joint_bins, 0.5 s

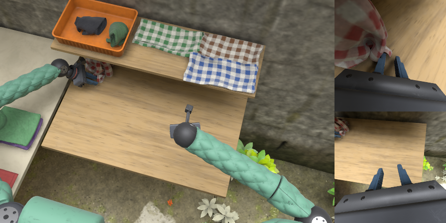R joints 96 62 -81 137 73 -82 56, 627 -207 331, 53 13 -84, 33 -94 6, 40. L joints 73 56 -88 87 111 -43 -47, 894 327 26, 31 -60 -74, -88 -47 0, 25. Torso joints 653. Base. Camera -19 -317 1705, 45 13 -89, 28 -96 1

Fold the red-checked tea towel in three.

128 128 128 128 128 128 128 92 127 122 128 124 125 129 131 58 128 128 128 128
